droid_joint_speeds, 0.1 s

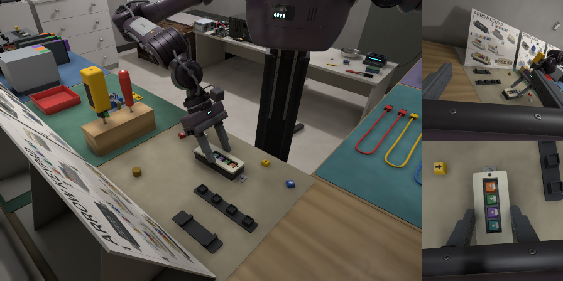R joints 42 59 -53 115 -62 -14 -113, 461 -134 40, 25 46 -85, 88 -48 0, 49. L joints -7 76 7 99 -27 52 -95, 528 300 272, 44 -90 -7, -82 -43 39, 110. Torso joints 684. Camera 1012 -11 501, -77 -20 -60, -25 97 0

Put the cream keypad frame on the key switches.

[-0.06, 0.01, -0.03, -0.03, 0.09, -0.02, -0.08, 0.67, 0.02, 0.00, -0.02, 0.00, 0.01, 0.00, 0.00, 0.00, 0.000]
